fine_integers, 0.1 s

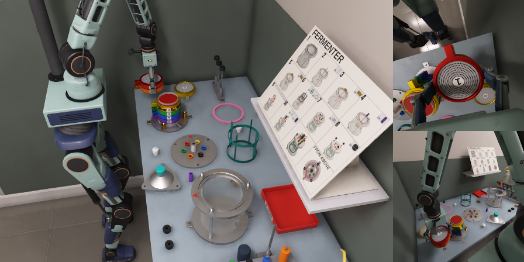R 304 203 122, -1 -1 -100, 1 100 -1, 109. Base. Camera 235 -1204 1065, 15 73 -67, 98 -20 0
30357,20316,12164,-232,-31333,161,10911,0,0,0

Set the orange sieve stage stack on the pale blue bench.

29465,22947,7564,-369,-31348,26,9971,5,0,0
